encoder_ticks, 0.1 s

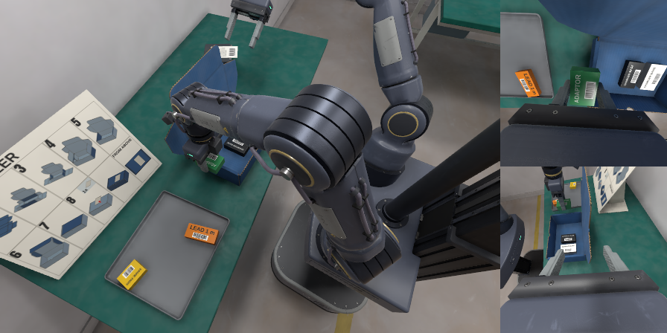R joints 9 40 3 50 28 94 -96, 587 -182 271, -1 77 -64, 100 1 0, 75. L joints -25 32 -18 91 -12 62 19, 489 156 124, 0 1 -100, 5 -100 -1, 47. Torso joints 445. Base. Camera 201 404 711, 26 -43 -87, -86 -51 -1
2148,2506,2086,2615,2364,3112,954,75,1758,2408,1843,3085,1910,2758,2259,47,445,0,0,2048

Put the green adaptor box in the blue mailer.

2148,2506,2086,2615,2364,3112,954,75,1702,2459,1849,3066,1931,2744,2314,37,444,0,0,2048
